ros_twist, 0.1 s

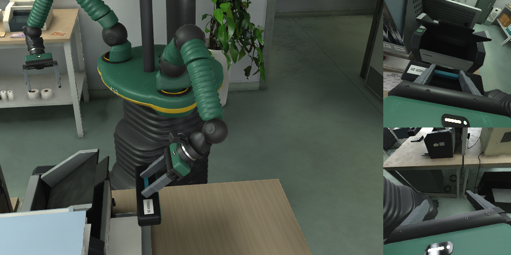R 376 -279 219, 25 70 -67, 95 -31 3, 110. L 456 544 247, 63 -43 -64, -56 -83 1, 70. Base. Camera 1030 1382 1086, -56 -63 -54, -75 66 1

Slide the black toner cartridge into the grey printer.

right_twist: {linear: {x: 0.000, y: 0.000, z: 0.000}, angular: {x: 0.00, y: 0.00, z: 0.00}}
right_gripper: {position: 0.110}
left_twist: {linear: {x: 0.137, y: -0.077, z: -0.003}, angular: {x: 0.00, y: 0.01, z: -0.04}}
left_gripper: {position: 0.060}
cmd_vel: {linear: {x: 0.000, y: 0.000}, angular: {z: 0.00}}
